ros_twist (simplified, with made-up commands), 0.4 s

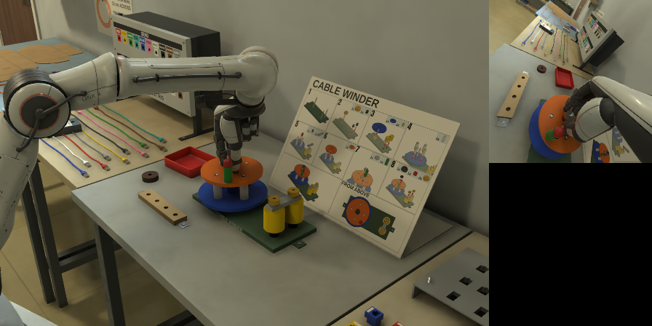R 624 -219 115, 0 0 -100, 66 75 0, 22, tips 20 47 176, 34 89 178, 8 90 178, -15 61 80, -31 60 72. Base. Camera -357 -873 700, 76 48 -45, 52 -85 -2

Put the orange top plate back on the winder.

twist: {linear: {x: 0.001, y: 0.000, z: 0.069}, angular: {x: 0.00, y: 0.00, z: 0.00}}
gripper: {position: 0.042}
thumb: {thumb_x: 0.002, thumb_y: -0.028, thumb_z: 0.001}
index: {index_x: -0.002, index_y: 0.028, index_z: 0.001}
middle: {middle_x: 0.002, middle_y: 0.030, middle_z: 0.001}
ring: {ring_x: 0.001, ring_y: -0.009, ring_z: 0.014}
little: {little_x: -0.003, little_y: -0.003, little_z: 0.009}
cmd_vel: {linear: {x: 0.000, y: 0.000}, angular: {z: 0.000}}
